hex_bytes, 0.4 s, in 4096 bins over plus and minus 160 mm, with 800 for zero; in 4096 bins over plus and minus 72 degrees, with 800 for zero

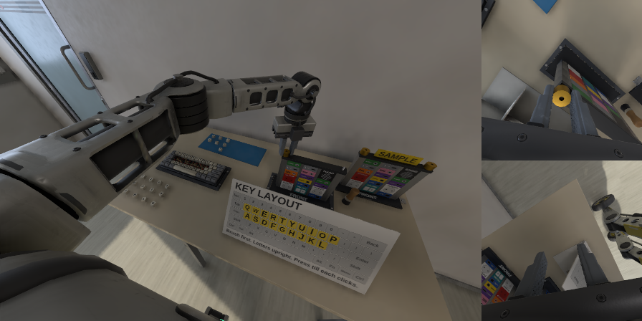R 443 295 40, 0 100 0, -64 0 -77, 44. L 154 362 406, 0 100 0, 100 0 9, 24. Base. Head 19 45. Camera 555, 0 71 71, 100 0 0

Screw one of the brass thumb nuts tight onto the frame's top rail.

8008008008008008009A08017FB801802808D53FF2800800800800800
